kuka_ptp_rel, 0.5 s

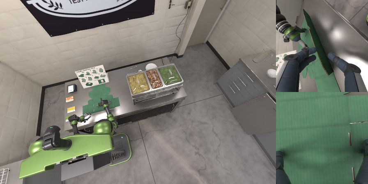R joints -11 12 75 38 -64 84, 610 -71 -1, 37 -3 -93, -2 -100 2, 126, tips 0 -103 127, 12 102 129, -12 103 128. L joints 5 -7 107 15 -102 -56, 461 124 75, 37 -70 -61, -47 43 -77, 30, tips 0 24 146, 12 -23 147, -12 -23 147. Torso joints 780. Base. Camera -130 -469 1575, 44 -8 -89, -28 -96 -5

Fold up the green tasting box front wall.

R: PTP_REL {A1 -0.50, A2 -2.67, A3 2.40, A4 0.55, A5 4.31, A6 -3.31}
L: PTP_REL {A1 4.08, A2 6.82, A3 -11.86, A4 3.45, A5 2.84, A6 -20.96}
L: GRIP(30.0)
